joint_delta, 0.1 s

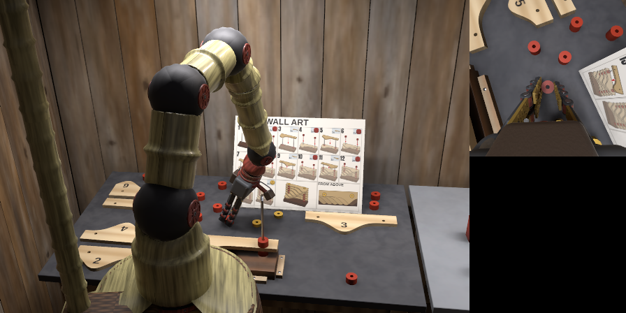R joints 23 24 52 79 51 33 -128, 582 -112 28, 21 36 -91, 86 -51 0, 27. Torso joints 288. Camera -888 -145 1015, 88 1 -47, -2 -100 -4

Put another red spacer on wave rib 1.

R500494496505492505504489
